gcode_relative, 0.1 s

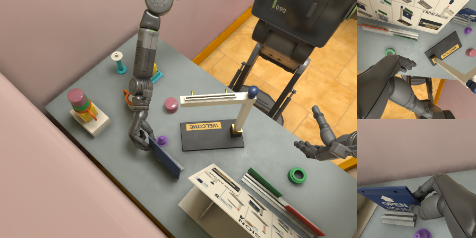R 647 -169 889, 17 83 -53, 98 -20 -1, 1, tips 15 37 125, 24 52 126, 6 54 126, -10 40 65, -21 39 59. L 422 216 1165, -55 -70 -45, -45 -20 87, 96, tips 15 12 123, 21 -106 124, 4 -106 125, -13 -107 122, -28 -104 102. Base. Camera 852 111 1826, -34 -26 -90, -59 81 0

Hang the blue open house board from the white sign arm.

T1 G91 G1 X0.0 Y0.0 Z0.0 A0.0 B0.0 C0.0 S0.0
T1 M100 (thumb) 0.0 2.5 -1.1
T1 M100 (middle) 0.0 -1.1 -0.7
